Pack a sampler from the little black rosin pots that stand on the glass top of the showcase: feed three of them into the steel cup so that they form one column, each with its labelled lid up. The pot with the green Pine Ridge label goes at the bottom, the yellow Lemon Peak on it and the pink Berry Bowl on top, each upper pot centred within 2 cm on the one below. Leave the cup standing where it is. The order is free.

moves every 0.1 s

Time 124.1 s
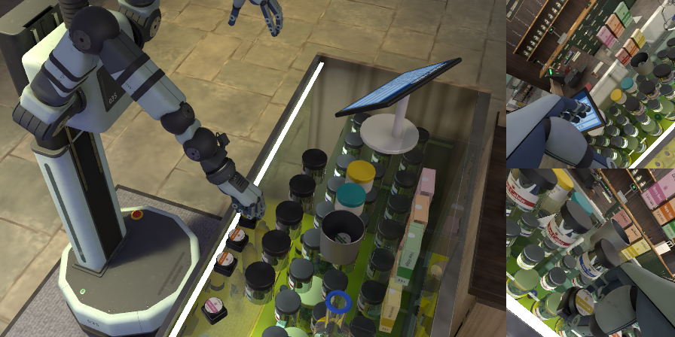C546 R497736442503600498589496455022t513516604i513563606m505537563r492533556e423642477 L499656506500600500407501536081t513510603i518411604m503411605r489410602e435631567

Rt500501500i500497500
R499499501t500506499i500493499m500500499r500500499
R499493501t501510498i501489498m500500497r500500497
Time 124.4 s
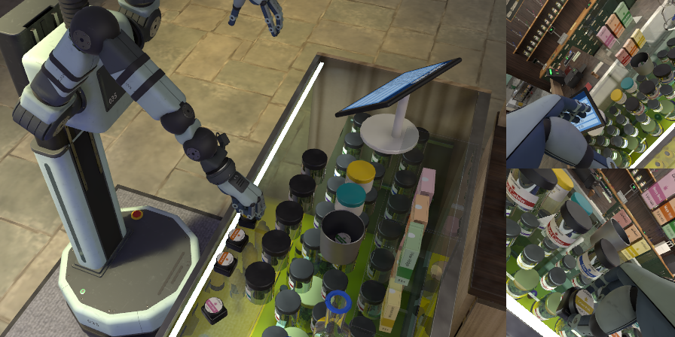C546 R497736442503600498589496455021t513516605i513563606m505537562r492534556e423642477 L499656506500600500407501536081t513510603i518411604m503411605r489410602e435631567

R499484501t501512498i502488498
R499472501t501513497i502487497m500500497r500500497
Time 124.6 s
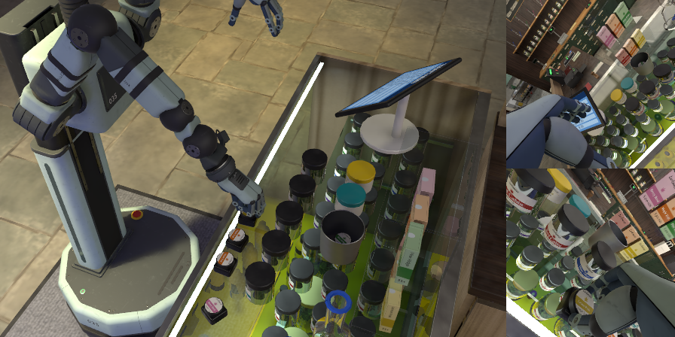C546 R497732442503600498589496455020t513517604i513562606m505537560r492534553e422641478 L500656506500600500407500536081t513510603i518411604m503411605r489410602e435631567

R501463500m500500497
R508457497r500500498
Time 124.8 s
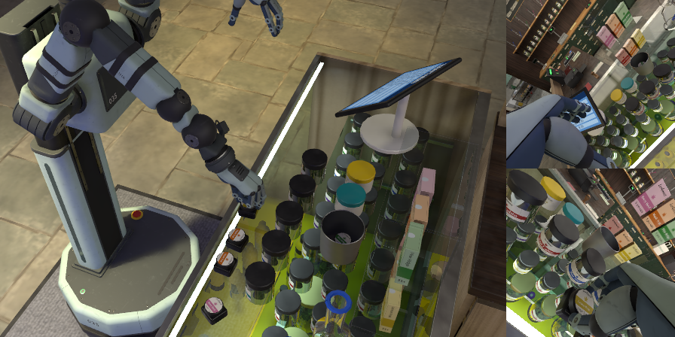C546 R497724442503600498589496455020t513517604i513562605m505537559r492534552e418638479 L499656506500600500407500536081t513510603i518411604m503411605r489410602e435631567

R518458494t501512498m500500497r500500498
R531469489499500497500
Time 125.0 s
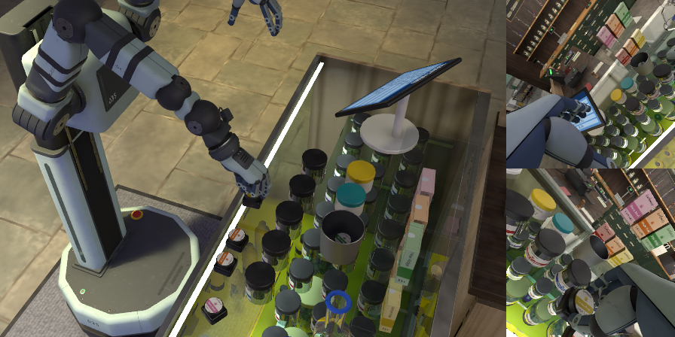C546 R501715441504600498589496455020t513517604i513562605m505537557r492534551e417637479 L499656506500600500407501536081t513510603i518411604m503411605r489410602e435631567

R542482485497500494500m500500498r500500498
R548492483497500494500m500500498r500501498
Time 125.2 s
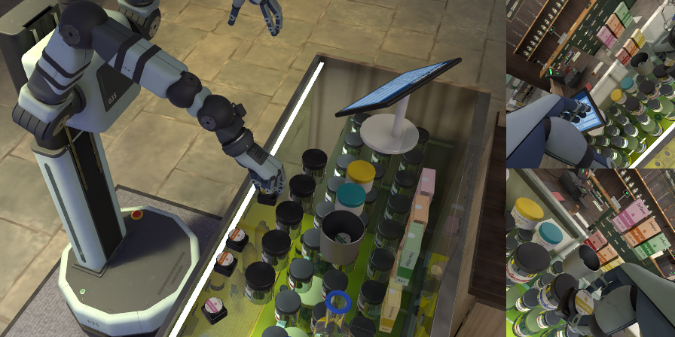C546 R510711437507600496589492455020t513516604i513561605m505537556r492534550e421640477 L499656506500600500407501536081t513510603i518411604m503411605r489410602e435631567

R549497483497500494500
R548499483497500494500
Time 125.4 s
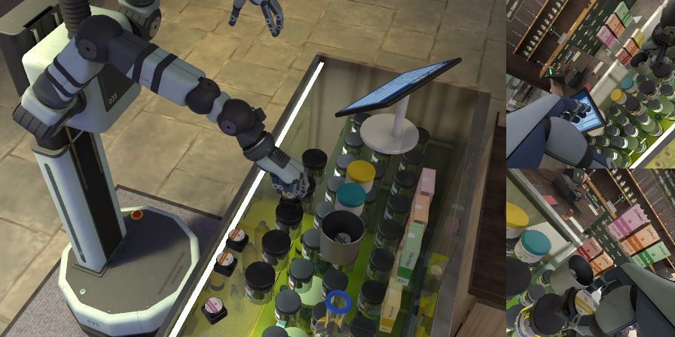C546 R521710433511599494588488455020t513516604i513561605m505537554r492535549e428646474 L500656506500600500407501536081t513510603i518411604m503411605r489410602e435631567

R547500483497500494500t501513498m500501498r500501499
R541502486
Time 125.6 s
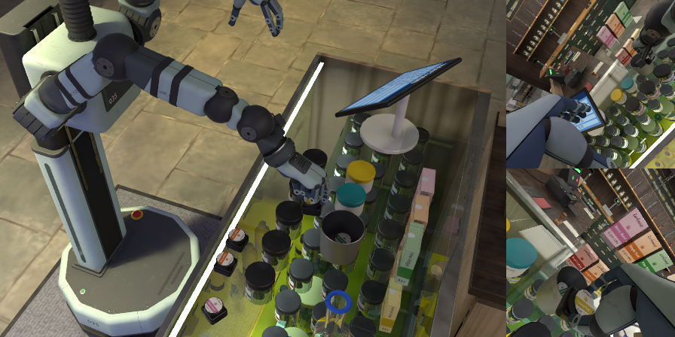C546 R529710430514599493588484455020t513516604i513561605m505537554r492535548e435655470 L500656506500600500407501536081t513510603i518411604m503411605r489410602e435631567

R536503488
R528503491
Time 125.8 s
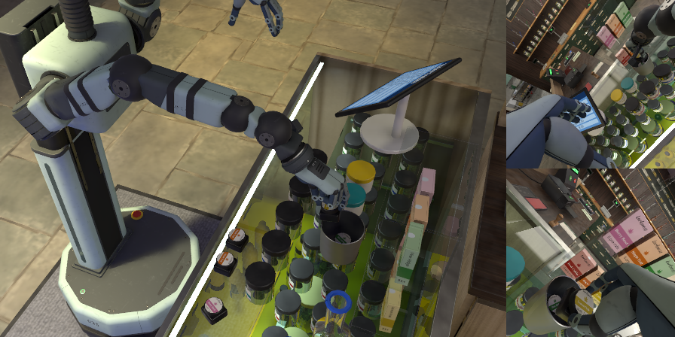C546 R539711426515598492588483455021t513516605i513561605m505538553r492535548e441665467 L499656506500600500407501536081t513510603i518411604m503411605r489410602e435631567

R520502494
R511500497
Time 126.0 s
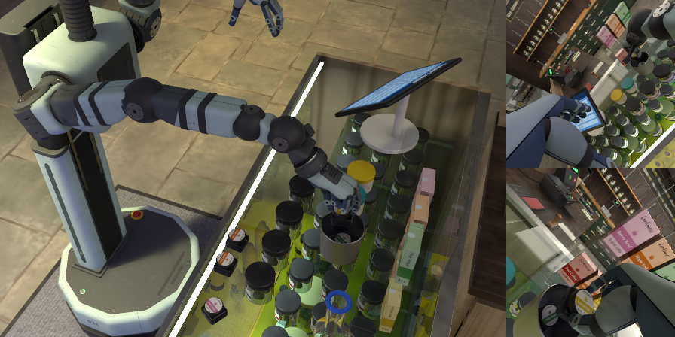C546 R544712424515598492588483455021t513516605i513561605m505538552r492535548e445676464 L500656506500600500407500536081t513510603i518411604m503411605r489410602e434631567

hold
hold
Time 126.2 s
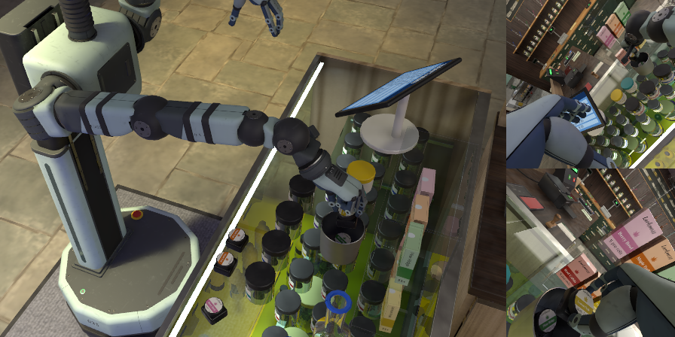C546 R546712424515598492588483455021t513516605i513561605m505538552r492535548e447683462 L500656506500600500407500536081t513510603i518411604m503411605r489410602e434631567

hold
R497499502500500499500
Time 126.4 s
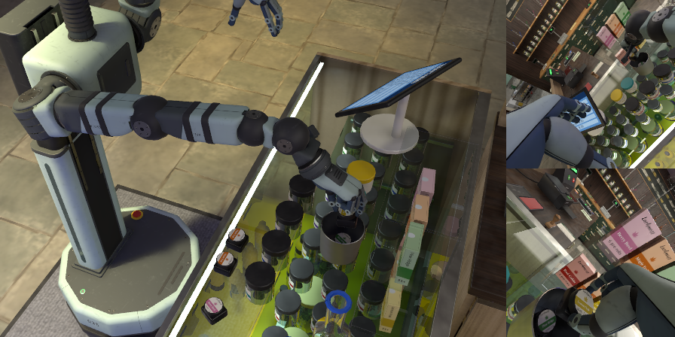C546 R545712424516598492588482455021t513516605i513561605m505538552r492535548e447683463 L499656506500600500407501536081t513510603i518411604m503411605r489410602e434631567

hold
hold
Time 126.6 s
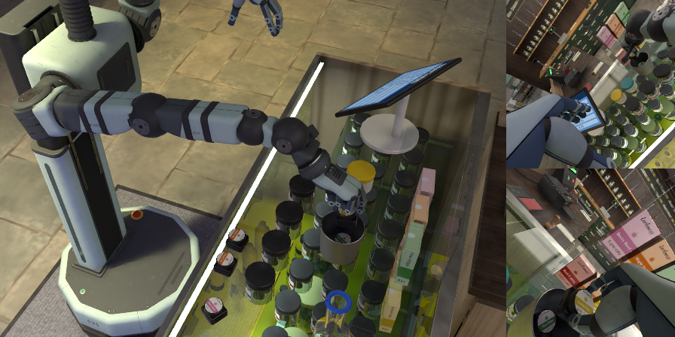C546 R545712424516598492587482455021t513516605i513561605m505538552r492535548e447682463 L499656506500600500407501536081t513510603i518411604m503411605r489410602e434631567

hold
hold
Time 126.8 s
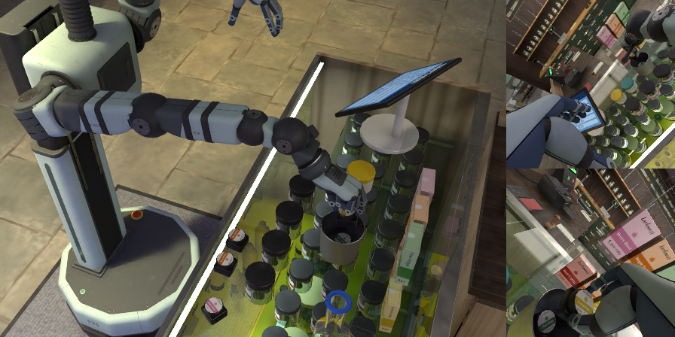C546 R546712424516598492587482455021t513516605i513561605m505538552r492535548e447682463 L500656506500600500407500536081t513510603i518411604m503411605r489410602e434631567

R498507501
R498514501500499501500
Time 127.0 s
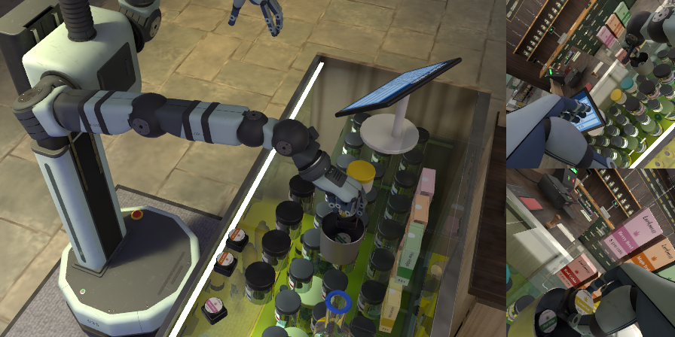C546 R546714424516598492588482455021t513516605i513561605m505538552r492535548e447682463 L499656506500600500407501536081t513510603i518411604m503411605r489410602e434631567

R498521501501499502500
R498523500501500502500
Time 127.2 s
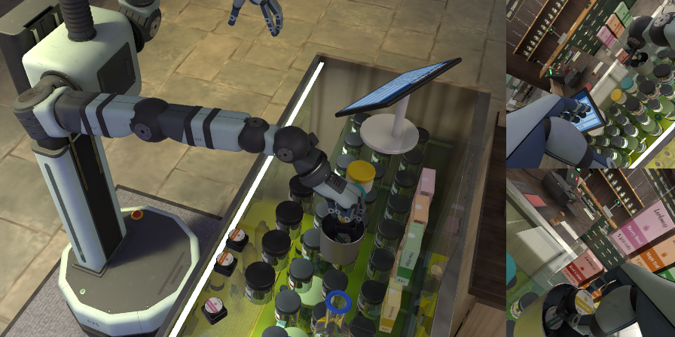C546 R546718423515599493588484456021t513516605i513561605m505538552r492535548e447684462 L499656506500600500407501536081t513510603i518411604m503411605r489410602e434631567

R497521500501500502500
R497515501
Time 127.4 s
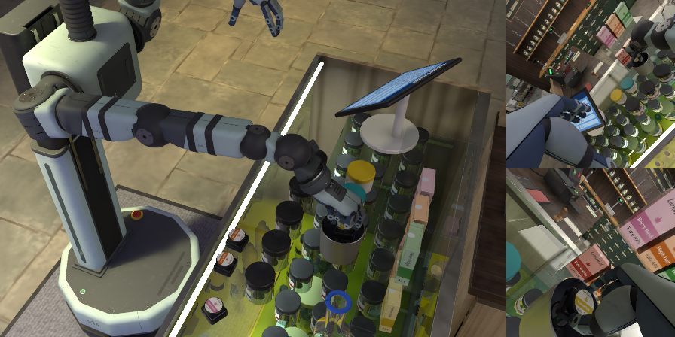C546 R546723423513599493588485456021t513516605i513561605m505538552r492535548e448687462 L500656506500600500407500536081t513510603i518411604m503411605r489410602e434631567

R497512502500500501500
R497509502t501510498i500491498r500501499
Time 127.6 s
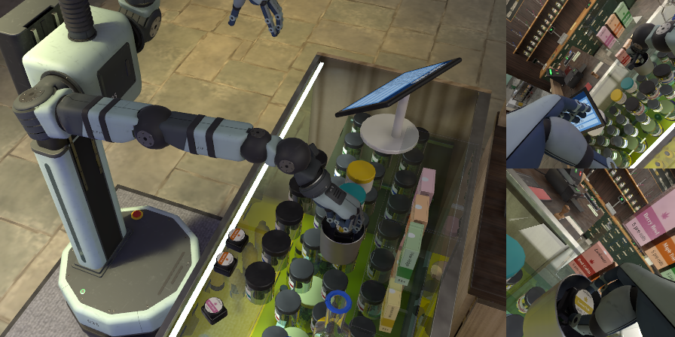C546 R546725423513599493588486456021t513516605i513561605m505538552r492536548e448689462 L499656506500600500407501536081t513510603i518411604m503411605r489410602e434631567

R497506501t500503500i500497500r500500499e502514497
Rt500499500i501500500r500499500e501515498 Le502501499
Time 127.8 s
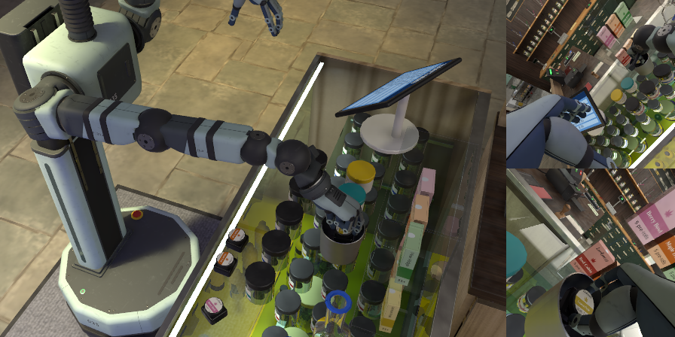C546 R546726423512599493588486456022t513516605i513562606m505538552r492536547e448691461 L499656506500600500407501536081t513510603i518411604m503411605r489410602e434631567

R497502502i501500500r500499501 Le502499500
Rt500499500i500501500r500500501e502503500
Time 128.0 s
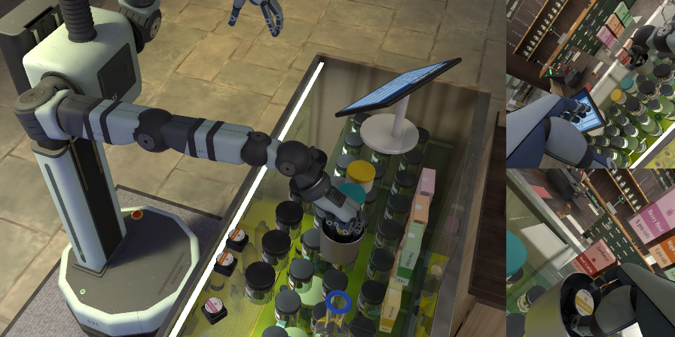C546 R546726423512599493588486456023t513514605i513563606m505538552r492535548e448690461 L500656506500600500407500536081t513510603i518411604m503411605r489410602e434631567

Rt500499500 Le502498501
Rt500498500i500502500e502508498
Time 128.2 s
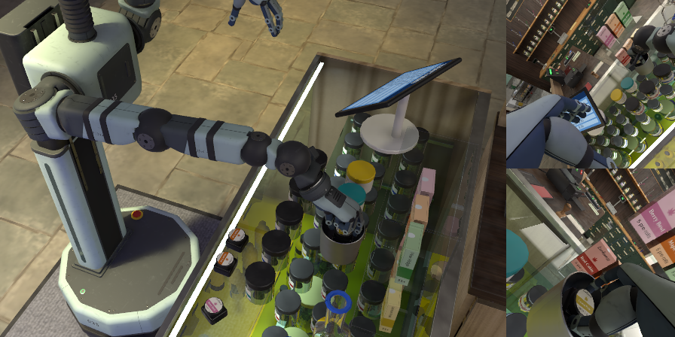C546 R546726423512599493588486456024t513514605i513564606m505538552r492535548e448691461 L500656506500600500407501536081t513510603i518411604m503411605r489410602e434631566

Rt500498500i500502500 Le503498500
Rm500500502r500500501 Le503499500
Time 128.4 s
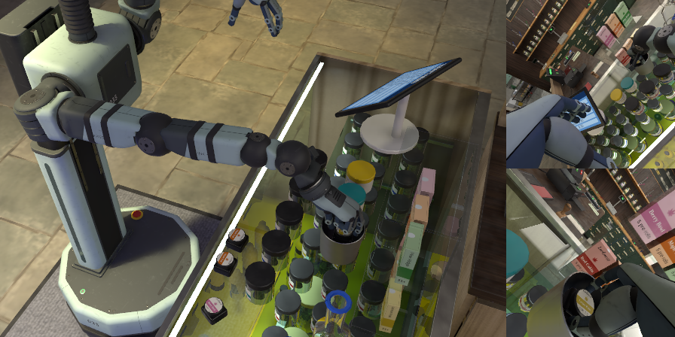C546 R546726423512599493588486456026t513513605i513565606m505538553r492535548e448693461 L499656506500600500407500536081t513510603i518411604m503411605r489410602e434632566

Rm500499503r500499502 Le504495502
Rm500499506r500499504 Le504495502
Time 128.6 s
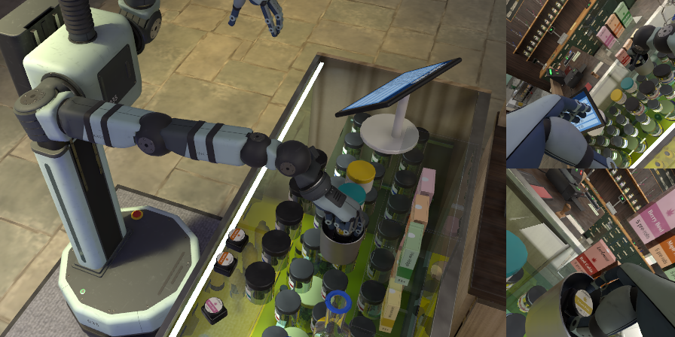C546 R546726423512599493588486456026t513512605i513565606m505537555r492535549e448693461 L499656506500600500407501537081t513510603i518411604m503411605r489410602e434632566

Rt500501500m500499506r500499505 Le504495502
Rm500500505r500499504e502502500
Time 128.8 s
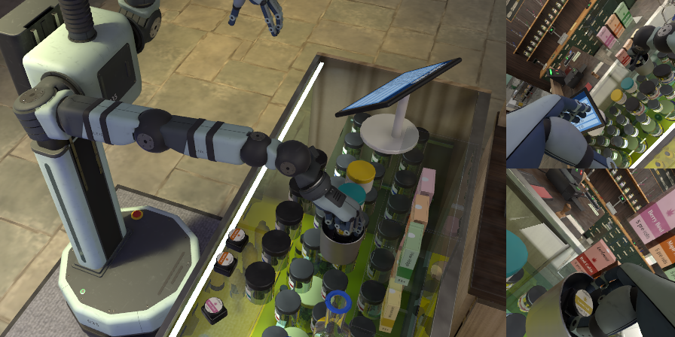C546 R546726423512599493589486456026t513513605i513565606m505536559r492534553e448691461 L499656506500600499407501537081t513510603i518411604m503411605r489410602e434631567

Rm500500504r500500503 Le503498500
R497502501r500500502 Le503499500
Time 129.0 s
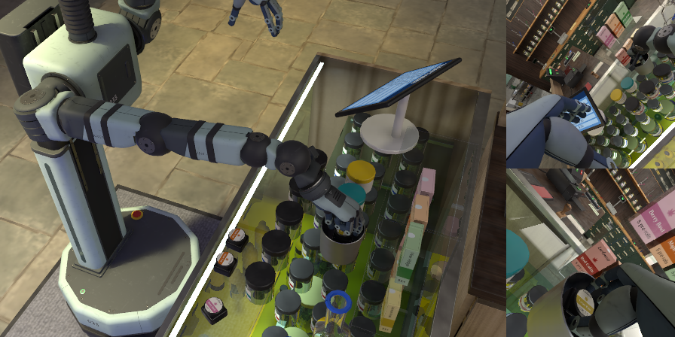C546 R546726423512599493589486456025t513513605i513565606m505536561r492534554e448693461 L499656506500600500407501537081t513510603i518411604m503411605r489410602e434632566

Re502500499
hold
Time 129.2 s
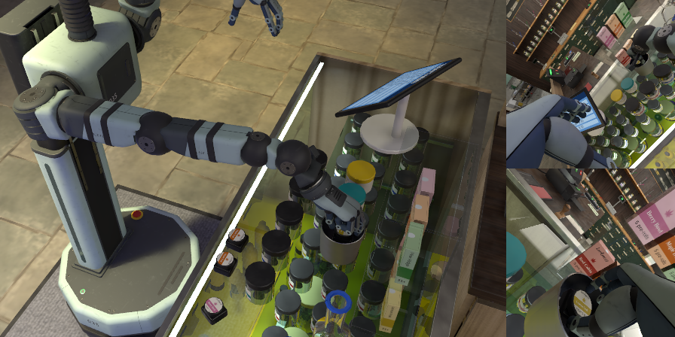C546 R546726423512599493589486456025t513513605i513565606m505536562r492534555e448692461 L499656506500600500407501537081t513510603i518411604m503411605r489410602e434631567

hold
R497489501500500499500e498486502
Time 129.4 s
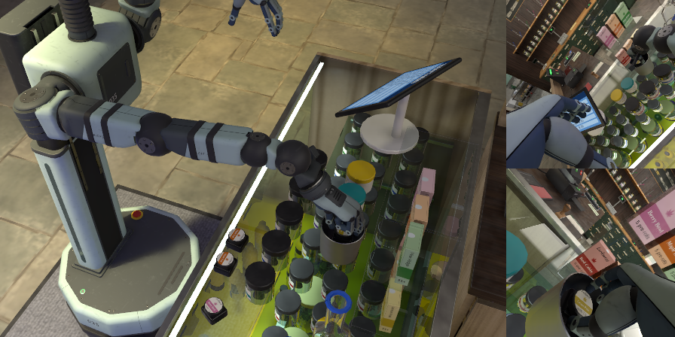C546 R546726423512599493588486456025t513513605i513565606m505536562r492534555e448693461 L499656506500600500407501536081t513510603i518411604m503411605r489410602e434631567

R495480501
R489476499499500499500
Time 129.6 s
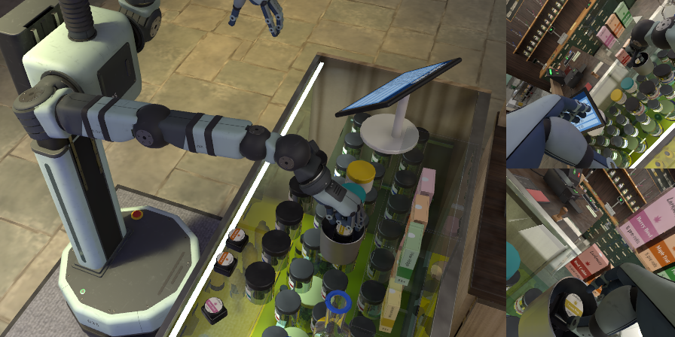C546 R545721423513599493588485456025t513513605i513565606m505536562r492534555e448688461 L500656506500600500407500536081t513510603i518411604m503411605r489410602e434631567

R481479495
R472482489500502500500t500499500i500501500
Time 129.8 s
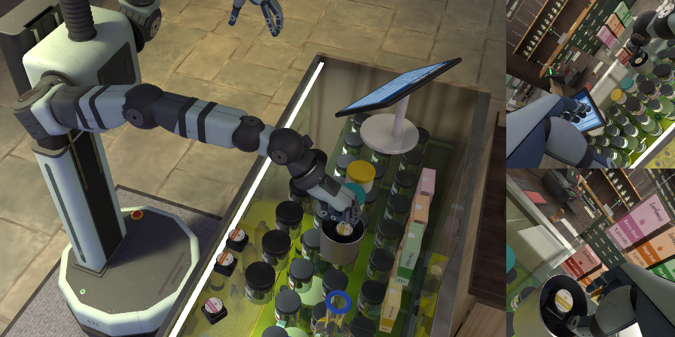C546 R541716421514599493588484455025t513513605i513565606m505536562r492534555e445676462 L499656506500600500407500536081t513510603i518411604m503411605r489410602e434631567

R461492481501505501500
R454499475502507502500t500498500i500502500
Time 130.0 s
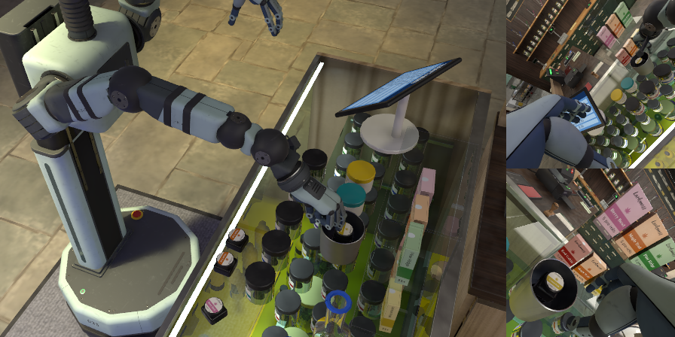C546 R532714416513599493586485451026t513513605i513566606m505536562r492534555e439665463 L499656506500600500407500536081t513510603i518411604m503411605r489410602e434631567

R452503473502507503500
R452504472501507503500t500498500i500502500
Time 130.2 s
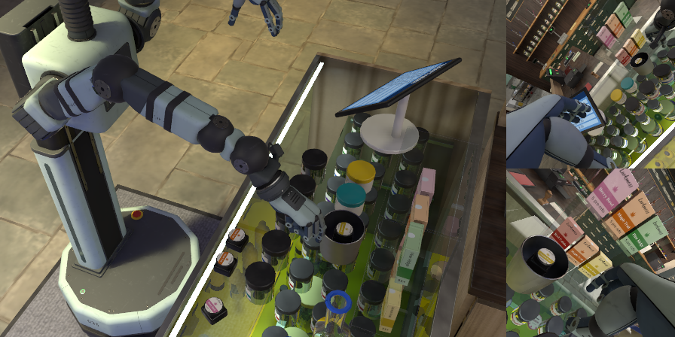C546 R522715410511599494584488447028t513512605i513567606m505536562r492534555e434658461 L499656506500600500407500536081t513510603i518411604m503411605r489410602e435631567

R453503473501506502500
R453502473501506502500t500498500i500502500
